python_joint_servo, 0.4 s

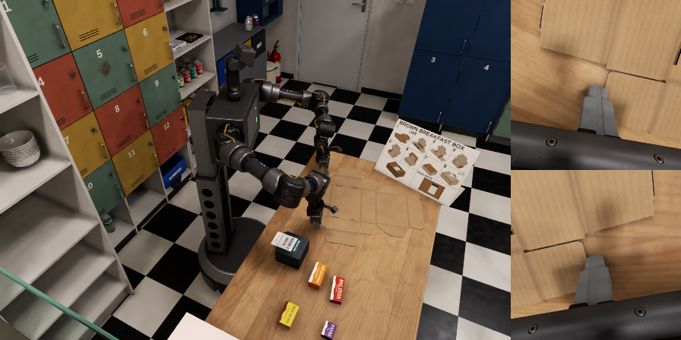R joints 91 41 -117 110 -62 -16 -20, 497 -293 14, 15 -1 -99, -5 -100 0, 0. L joints 77 16 -94 100 -82 -28 -11, 518 104 15, 25 -1 -97, -6 -100 -1, 0. Torso joints 761. Base. Camera 474 -1444 1305, -18 75 -64, 98 20 -3
right.servo_j([1.592, 0.708, -2.042, 1.914, -1.082, -0.276, -0.357])
right.gripper.move(0.000)
left.servo_j([1.344, 0.287, -1.640, 1.743, -1.435, -0.485, -0.189])
left.gripper.move(0.000)
torso.move(0.761)
base.move(0.000, 0.000, 0.000)

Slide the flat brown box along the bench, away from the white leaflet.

right.servo_j([1.582, 0.626, -2.033, 2.026, -1.148, -0.214, -0.192])
left.servo_j([1.461, 0.369, -1.833, 1.946, -1.325, -0.296, -0.031])
